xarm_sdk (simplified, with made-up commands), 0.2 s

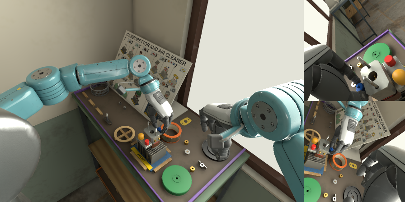R 479 -243 264, 0 0 -100, 75 66 0, 29, tips 16 17 107, 16 77 108, 6 44 74. L 563 -71 126, -3 -4 -100, 16 99 -4, 9, tips 16 -30 124, 16 -62 126, 7 -45 63. Base. Camera 161 -267 620, 66 38 -64, 53 -85 4
right.set_servo_cartesian([479.0, -242.9, 264.4, -180.0, -0.1, 131.0])
right.set_gripper_position(254)
right.move_thumb(15.7, 16.8, 107.0)
right.move_index(16.0, 77.2, 107.7)
right.move_middle(6.1, 43.7, 74.3)
left.set_servo_cartesian([563.4, -71.3, 126.2, -177.7, -1.3, 171.0])
left.set_gripper_position(77)
left.move_thumb(15.8, -29.6, 124.2)
left.move_index(15.6, -61.7, 125.8)
left.move_middle(6.7, -44.9, 63.2)
base.move(0.0, 0.0, 0.0)

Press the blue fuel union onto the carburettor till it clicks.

right.set_gripper_position(257)
right.move_thumb(15.8, 16.5, 106.9)
right.move_index(16.0, 77.6, 107.5)
right.move_middle(6.1, 43.6, 74.7)
left.set_servo_cartesian([563.3, -71.3, 126.0, -177.7, -1.3, 171.0])
left.set_gripper_position(115)
left.move_thumb(15.8, -27.6, 124.2)
left.move_index(14.7, -65.9, 125.8)
left.move_middle(6.7, -43.9, 67.2)
